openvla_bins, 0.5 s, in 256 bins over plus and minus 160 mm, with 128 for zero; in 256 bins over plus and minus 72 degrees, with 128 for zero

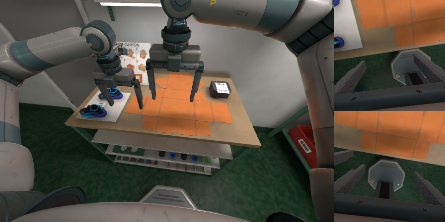R 22 -53 407, 0 66 75, 100 7 -7, 127. L -183 -30 499, 0 66 75, 99 10 -9, 128. Base. Head 6 49. Camera 553, 0 -66 -75

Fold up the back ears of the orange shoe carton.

183 111 199 128 129 128 144 139 98 189 128 128 128 144 128 128 128 128 128
